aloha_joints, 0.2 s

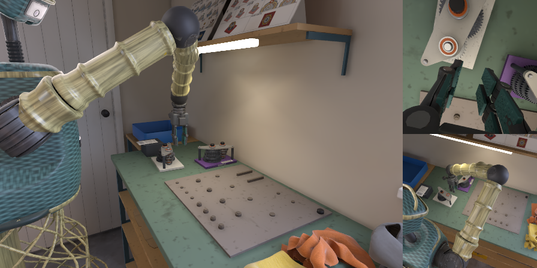R joints 124 9 54 104 -59 -57 -14, 649 126 146, -1 2 -100, 100 -3 -1, 35. Torso joints 644. Base. Camera 236 -998 499, 42 87 -26, 90 -43 0
[2.158, 0.149, 0.945, 1.813, -1.023, -0.988, -0.236, 0.31, 0.644, 0.000, 0.000, 0.000]

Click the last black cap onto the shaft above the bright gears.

[2.156, 0.226, 0.910, 1.819, -1.041, -0.999, -0.304, 0.31, 0.644, 0.000, 0.000, 0.000]
